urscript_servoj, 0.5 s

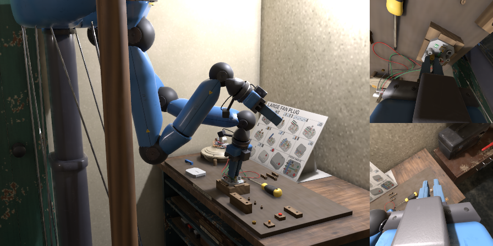R joints 27 1 144 1 -95 -1, 463 -405 348, 69 -33 -64, -43 -90 0, 14. L joints -46 41 44 -8 -98 -30, 470 -140 85, -7 25 -97, -97 -25 0, 11. Torso joints 832. Base. Camera -319 -1448 638, 40 89 -23, 91 -41 -2
servoj([0.4731, 0.0148, 2.5098, 0.0249, -1.6516, -0.0190]) # right
rq_move(216) # right
servoj([-0.7947, 0.7098, 0.7749, -0.1322, -1.7130, -0.5251]) # left
rq_move(226) # left
set_torso([0.832])
set_base([0.000, 0.000, 0.0000])

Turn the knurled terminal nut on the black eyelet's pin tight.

servoj([0.4758, 0.0145, 2.5098, 0.0276, -1.6509, -0.0200]) # right
servoj([-0.8303, 0.6303, 0.9172, -0.2252, -1.6893, -1.0120]) # left
rq_move(237) # left
set_base([0.000, 0.000, -0.0001])
